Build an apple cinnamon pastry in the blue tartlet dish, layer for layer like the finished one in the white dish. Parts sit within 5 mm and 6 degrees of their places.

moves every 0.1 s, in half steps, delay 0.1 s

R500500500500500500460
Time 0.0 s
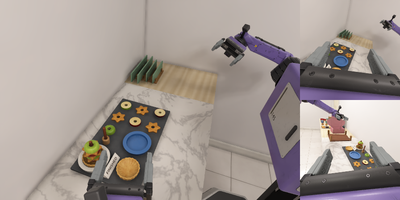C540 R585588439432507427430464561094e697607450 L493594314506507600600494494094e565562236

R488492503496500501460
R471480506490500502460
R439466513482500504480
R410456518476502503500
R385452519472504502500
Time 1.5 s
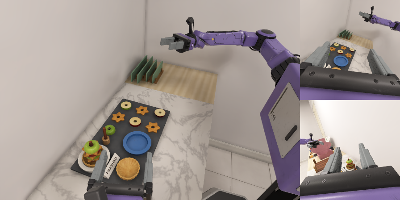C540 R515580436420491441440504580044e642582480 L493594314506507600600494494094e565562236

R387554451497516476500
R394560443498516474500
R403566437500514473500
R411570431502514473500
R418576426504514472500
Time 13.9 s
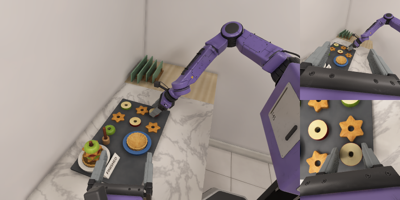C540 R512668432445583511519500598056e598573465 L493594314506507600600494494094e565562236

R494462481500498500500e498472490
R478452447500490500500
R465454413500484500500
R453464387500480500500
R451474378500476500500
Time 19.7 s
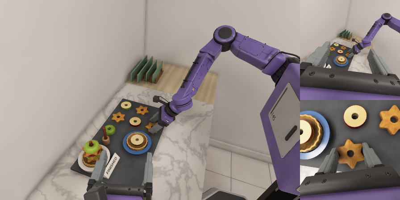C540 R511671407443582504506499600059e587575455 L493594314506507600600494494094e565562236

R500500500500500500497
hold
R500490500e502488500
R499472496498498500500e503478497
R488454482500494500497e500468490
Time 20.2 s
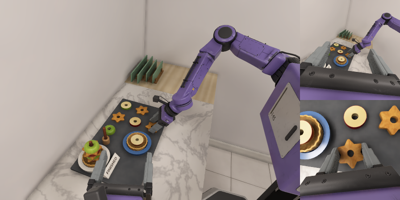C540 R511669407443582503505500600056e587573455 L493594314506507600600494494094e565562236

R471444459500488498500
R453444436500480498500
R444454420500476500500
R440470413500476500497
R440486413500476500500
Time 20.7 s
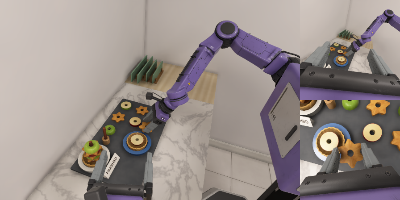C540 R501658393444582495491500600054e582568446 L493594314506507600600494494094e565562236

R449500427498480500500
R464510446
R482512471498494500500
R491508488500498502497
hold
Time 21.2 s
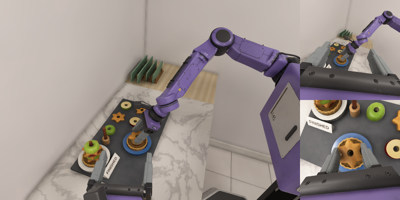C540 R493660381444582489481500598052e576572437 L493594314506507600600494494094e565562236

hold
hold
R502508502
R504516501
R505518503500500500497
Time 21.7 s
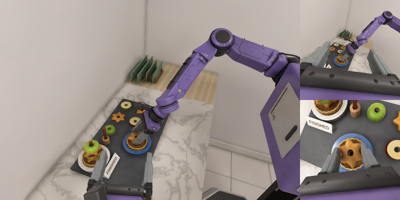C540 R493661381444582490481500598051e576573437 L493594314506507600600494494094e565562236

R502512502
R500506502
hold
hold
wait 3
R500500500500500500520
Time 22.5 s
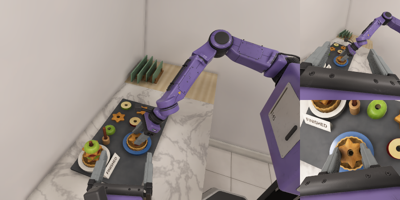C540 R493663381444582489481500598050e576574437 L493594314506507600600494494094e565562236

hold
hold
hold
R500490502
R499474506
R492464528500502500500
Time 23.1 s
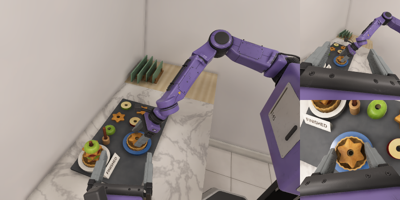C540 R493662382444582489481500598070e576573438 L493594314506507600600494494094e565562236

R481464562500506500500
R471472592498510502500
R468484607498514502500
R467494612500516502500
R466498610500518502500
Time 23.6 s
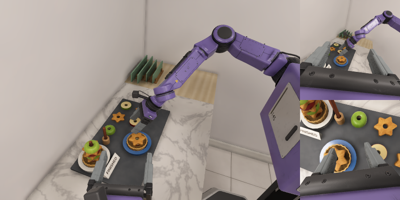C540 R488655399443582493488500599070e581572446 L493594314506507600600494494094e565562236

R466502610501518504500
R466504610501518504500
R467510612501518504500
R467514612499518504500
R468522607498516502500
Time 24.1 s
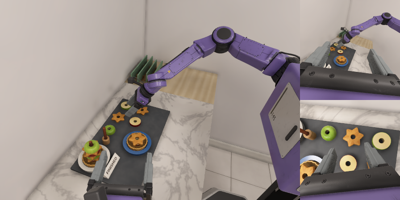C540 R480657425440580502502500600070e583577451 L493594314506507600600494494094e565562236

R469526603500514502500
R473530586500510502500
R482528559500506502500
R491522533500504502500
hold
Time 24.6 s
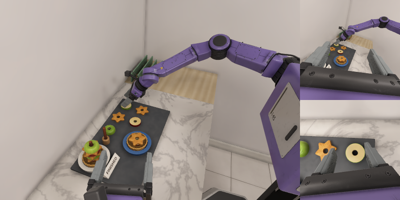C540 R474663444440580506511501599070e583585451 L493594314506507600600494494094e565562236

hold
R500500500
hold
hold
R500510500
R500522500
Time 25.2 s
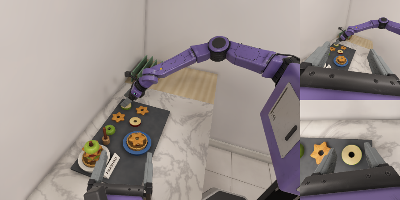C540 R474664445439579507512500599070e583586451 L493594314506507600600494494094e565562236

R502530500
R500530500
R500524500
R500514500
R502506500
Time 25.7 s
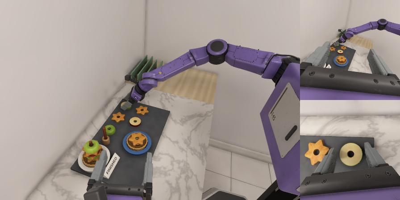C540 R473670445439579507512500599070e582589450 L493594314506507600600494494094e565562236

hold
hold
hold
R500500502500500500485
hold
R500500500
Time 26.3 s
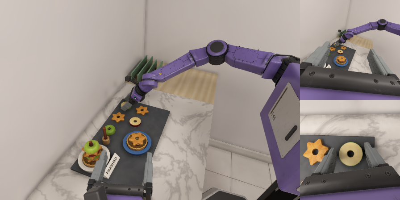C540 R474671445439579507512500599058e582590450 L493594314506507600600494494094e565562236

hold
R500498498
R502482498500500500496
R504462489
R510446463500496500500
R520442432500494500500
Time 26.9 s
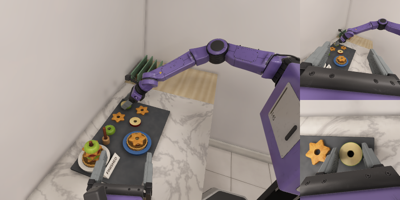C540 R474666444439579507512500599058e583585451 L493594314506507600600494494094e565562236

R527450408500492500500
R531460397500490500500
R532474391500488500500
R533480388500488500500e491462477
R533486388500488498500
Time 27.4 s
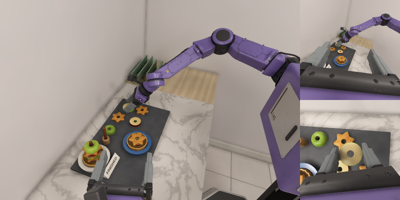C540 R481657422438579502504500600058e583574450 L493594314506507600600494494094e565562236

R533490388500488498500
R533494387500488500500
R533498388500488500500
R532504391500490500500
R531510397500492500500
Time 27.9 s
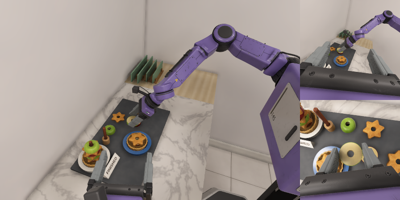C540 R488655396439579497495500600058e579570442 L493594314506507600600494494094e565562236

R523512419500494500500
R517512445
R509508474
hold
hold
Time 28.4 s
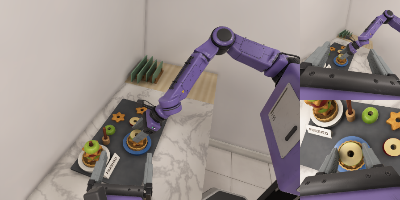C540 R493657381439579495492500600058e576571436 L493594314506507600600494494094e565562236

hold
hold
R500506500
R500514500
R500516500
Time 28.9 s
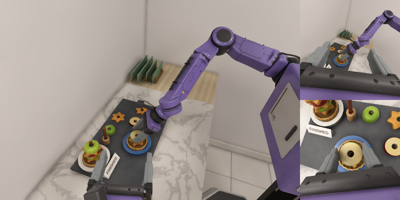C540 R493658381439579495491500600058e576572436 L493594314506507600600494494094e565562236

R500512500
R500506500
hold
hold
R500500502500500500510
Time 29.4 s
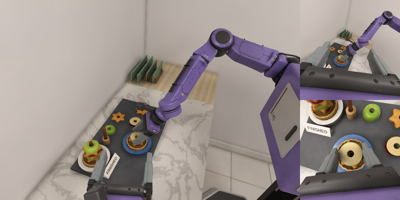C540 R493660381439579495491500600058e576573436 L493594314506507600600494494094e565562236

hold
hold
R500500500
R500498500
R501484504
R501470514500502500500
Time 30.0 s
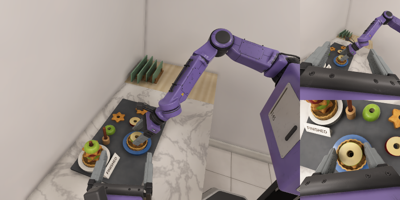C540 R493659382439579495491500600068e576572436 L493594314506507600600494494094e565562236

R504468548500508500500
R506478585500512498500
R507492609500518498500
R507502617500522498500
R507508615500526498500
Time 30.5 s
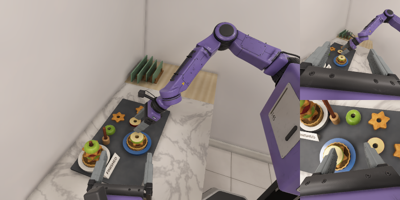C540 R494655400439579501502500600068e582569446 L493594314506507600600494494094e565562236

R508512615500526498500
R508516613500526498500
R508520615500526498500
R508528611500524498500
R507532601502520498500
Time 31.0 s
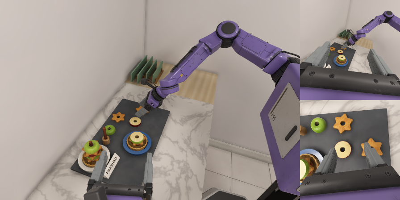C540 R495659427442580513523501597068e589571456 L493594314506507600600494494094e565562236

R506532576502514498500
R505524550
R503516524500504500500
hold
hold
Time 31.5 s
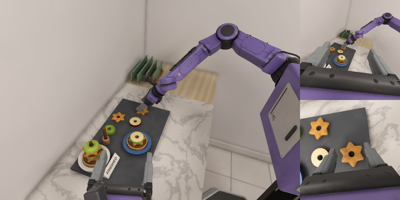C540 R496665438444581517529500596068e591574459 L493594314506507600600494494094e565562236

hold
R500510500
R500522500
R500530500
R502530500
R502522498
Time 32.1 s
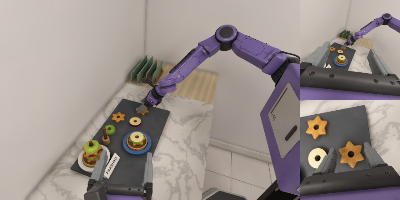C540 R496668438444581517529500596068e590577458 L493594314506507600600494494094e565562236

R502514500
R500506500
hold
hold
hold
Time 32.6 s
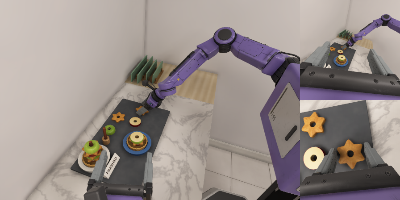C540 R496671438444581517529500596068e589578458 L493594314506507600600494494094e565562236

R500500500500500500497
R500500500500500500496
R500500500500500500497
hold
R500500500500500500497
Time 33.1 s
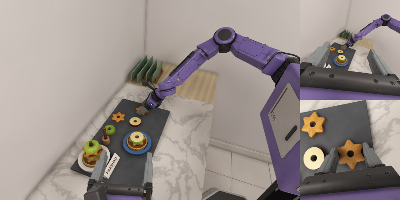C540 R496671438444581517529500596062e589578458 L493594314506507600600494494094e565562236

hold
R500500500500500500497
hold
hold
R500500500500500500497
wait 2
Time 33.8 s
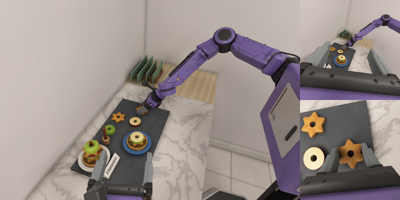C540 R496671438444581517529500596055e589578458 L493594314506507600600494494094e565562236

R502488498500500500497e499484496
R501470496e502478498
R499450478e501468494
R497438449500502500500
R494436417500502500497
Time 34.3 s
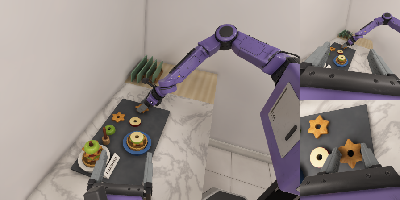C540 R496664434444581517530500596053e589572456 L493594314506507600600494494094e565562236

R493446399
R492460389500502498500
R493472385
R493478383500502500500
R493486383500502500497
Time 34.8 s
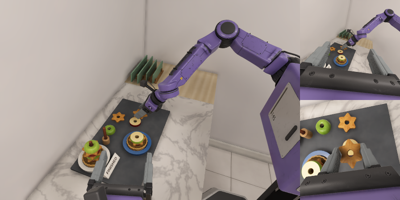C540 R495654409444581518531500595051e581567444 L493594314506507600600494494094e565562236

R493492383500502500500
R492500387
R493504401
R496508427
R499508457
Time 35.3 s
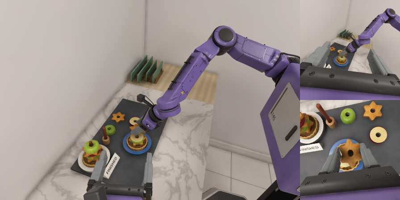C540 R493654384445581519532500595050e574569428 L493594314506507600600494494094e565562236

R500506482
hold
hold
hold
R502508502
R504516501
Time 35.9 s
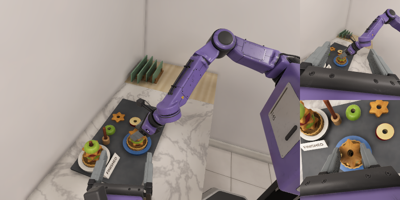C540 R493655382445581519532500595050e573570426 L493594314506507600600494494094e565562236

R504518501
R502512502
R500506500
R500502500500502500500
hold
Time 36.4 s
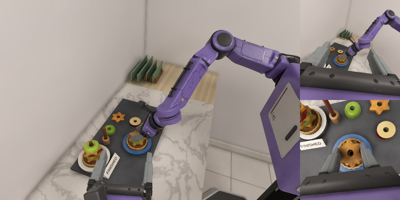C540 R493658382445581519532500595050e572571426 L493594314506507600600494494094e565562236

hold
R500500500500500500520
hold
hold
hold
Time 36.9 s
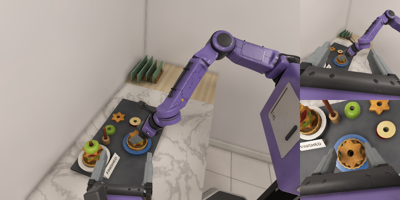C540 R493658382445581519533500594070e572571426 L493594314506507600600494494094e565562236

R500496500
R500478502500498500500
R499460513500496500500
R494452546500490500500
R488460585500482502500
R483488612500476502500e539492588
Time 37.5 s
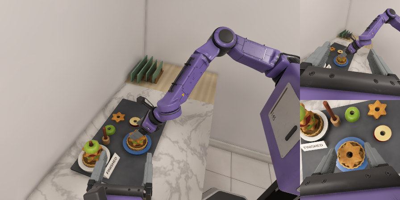C540 R493651387444581517529500596070e576567433 L493594314506507600600494494094e565562236

R483520620500472500500e539512586
R485550612500472500500
R488566595500476500500
R491564563500482500500
R496550538500490500500
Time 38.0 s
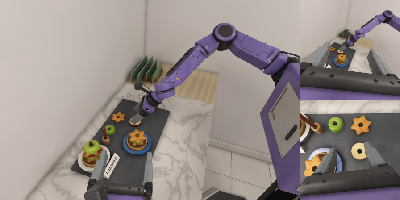C540 R489659412441581505508500600070e583573449 L493594314506507600600494494094e565562236

R499528515
hold
hold
hold
R498510500
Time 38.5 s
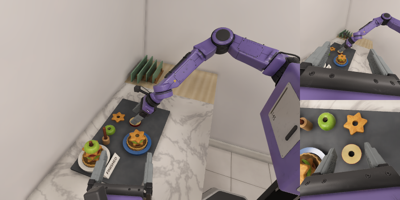C540 R489664415441581503505500600070e583576450 L493594314506507600600494494094e565562236

R498522500
R498532500498498500500
R500530500
R500522500
R500514500
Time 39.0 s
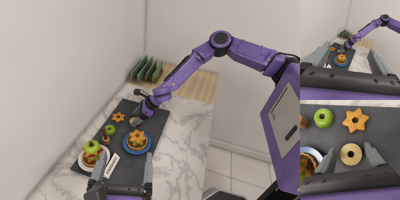C540 R488670415441581502504500600070e582580449 L493594314506507600600494494094e565562236

R500508500
hold
hold
hold
R500500500500500500485
hold
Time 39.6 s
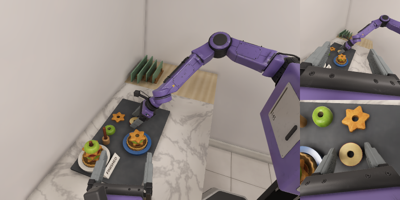C540 R488671415441581502504501600069e581580449 L493594314506507600600494494094e565562236

hold
hold
R502490500500500500496
R502472500
R502448489500498502500
R502428473500492500500
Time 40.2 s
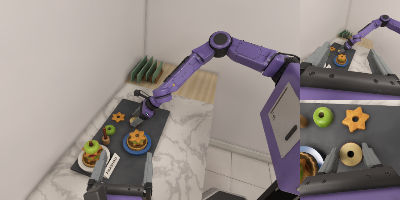C540 R488668415441580502504500600058e582577450 L493594314506507600600494494094e565562236

R506420452500488500500
R510422432500486500500
R512436415502484500500
R512452405502482500500
R513474401500484500500
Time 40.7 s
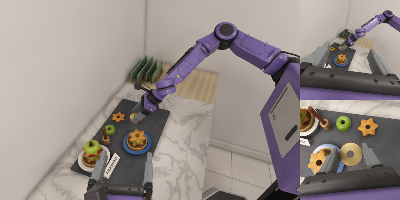C540 R490651401440580497494500600058e582568446 L493594314506507600600494494094e565562236

R513494401500486500500
R510510416500488500500
R508520443500492500500
R504520471498496500500
R502512489
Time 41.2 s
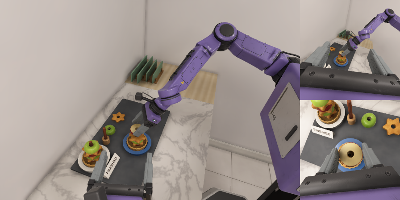C540 R493651382441580491484499599058e578569439 L493594314506507600600494494094e565562236

hold
hold
hold
hold
R500508500
R500516500
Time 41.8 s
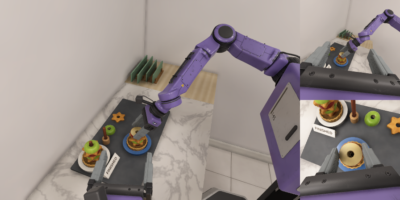C540 R493652381441580491484500599058e578569439 L493594314506507600600494494094e565562236

R500518500
R498514500
hold
hold
hold
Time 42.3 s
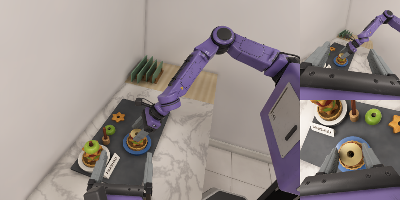C540 R492655381441580490484500599058e577571438 L493594314506507600600494494094e565562236

R500502500500500500510
hold
hold
hold
R498490502
R495474507500502500500
